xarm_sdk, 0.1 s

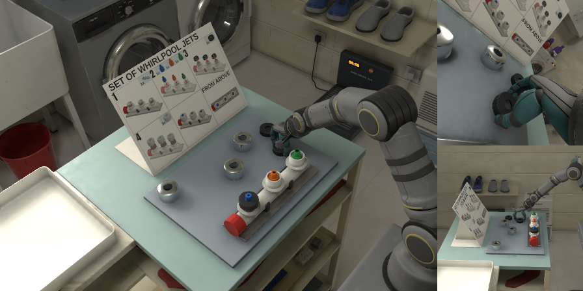R 557 -159 868, 0 0 -100, 92 -39 0, 47, tips 12 10 104, 18 70 106, 3 69 105. Base. Camera -15 642 1849, 51 -49 -70, -73 -68 -6
arm.set_servo_cartesian([556.5, -158.9, 867.8, -179.9, -0.2, 67.1])
arm.set_gripper_position(493)
arm.move_thumb(12.4, 10.3, 104.3)
arm.move_index(17.6, 69.9, 105.6)
arm.move_middle(3.3, 69.5, 105.4)
base.move(0.0, 0.0, 0.0)

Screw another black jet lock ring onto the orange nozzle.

arm.set_servo_cartesian([556.5, -158.9, 867.6, -179.9, -0.2, 67.1])
arm.set_gripper_position(346)
arm.move_thumb(12.4, 12.1, 104.4)
arm.move_index(17.6, 68.6, 105.6)
arm.move_middle(3.3, 68.7, 105.4)
